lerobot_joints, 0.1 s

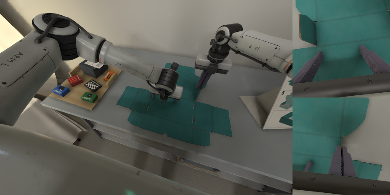R joints 91 12 -100 48 -82 83 37, 609 -126 62, 0 0 -100, -3 -100 0, 3. L joints 93 16 -113 100 -121 67 95, 524 35 19, 47 0 -88, -1 -100 0, 105. Torso joints 345. Base. Head 17 52. Camera 140 22 488, 59 18 -79, 29 -96 0
{"right_j1.pos": 91.0, "right_j2.pos": 12.0, "right_j3.pos": -100.1, "right_j4.pos": 48.4, "right_j5.pos": -82.4, "right_j6.pos": 83.2, "right_j7.pos": 37.3, "right_grip.pos": 2, "left_j1.pos": 93.5, "left_j2.pos": 16.1, "left_j3.pos": -113.0, "left_j4.pos": 100.0, "left_j5.pos": -120.7, "left_j6.pos": 67.1, "left_j7.pos": 94.6, "left_grip.pos": 82, "t1.pos": 345.4, "forward.pos": 0.0, "left.pos": 0.0, "turn_left.pos": 0.0, "pan.pos": 17.1, "tilt.pos": 52.0}

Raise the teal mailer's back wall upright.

{"right_j1.pos": 91.1, "right_j2.pos": 12.3, "right_j3.pos": -100.1, "right_j4.pos": 49.0, "right_j5.pos": -82.5, "right_j6.pos": 83.1, "right_j7.pos": 37.6, "right_grip.pos": 0, "left_j1.pos": 92.6, "left_j2.pos": 15.8, "left_j3.pos": -113.5, "left_j4.pos": 98.9, "left_j5.pos": -120.6, "left_j6.pos": 66.2, "left_j7.pos": 94.0, "left_grip.pos": 82, "t1.pos": 344.8, "forward.pos": 0.0, "left.pos": 0.0, "turn_left.pos": 0.0, "pan.pos": 17.0, "tilt.pos": 52.0}
